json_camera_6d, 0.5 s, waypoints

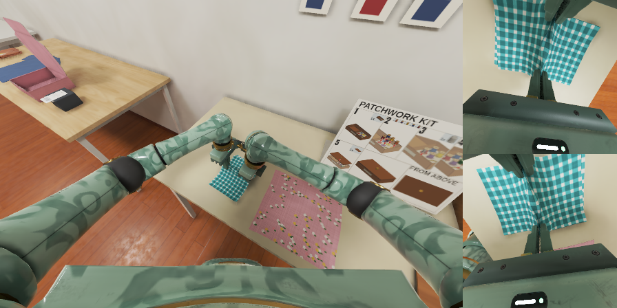R 64 91 614, -9 55 83, 55 -67 50, 5. L -20 48 646, 8 65 75, -55 66 -52, 3. Base. Head 1 53. Camera 595, 0 -60 -80
{"right": {"position": [0.064, 0.091, 0.614], "rotation": [-0.834, -0.496, 0.243, 0.545, -0.670, 0.504], "gripper": 0.005}, "left": {"position": [-0.020, 0.048, 0.646], "rotation": [0.834, 0.372, -0.407, -0.546, 0.659, -0.517], "gripper": 0.003}, "base": [0.000, 0.000, 0.000], "head": [0.012, 0.921]}

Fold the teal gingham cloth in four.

{"right": {"position": [0.082, 0.044, 0.596], "rotation": [-0.837, -0.491, 0.240, 0.546, -0.726, 0.418], "gripper": 0.006}, "left": {"position": [-0.003, 0.001, 0.629], "rotation": [0.828, 0.379, -0.412, -0.543, 0.723, -0.427], "gripper": 0.004}, "base": [0.000, 0.000, 0.000], "head": [0.011, 0.921]}
